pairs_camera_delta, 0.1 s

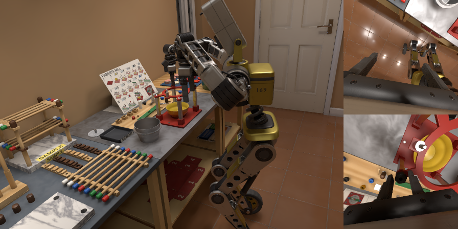R 7 -202 1656, 10 90 42, 10 42 -90, 36. L 71 -85 1066, 10 90 43, 26 -44 86, 110. Base. Camera 709, -10 -90 -43

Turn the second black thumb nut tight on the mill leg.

R: position x=+0 y=+0 z=+0 rotation rx=+0.0 ry=+0.3 rz=+0.1 grip=-24 | base forward=+0 left=+0 turn_left=+0.0
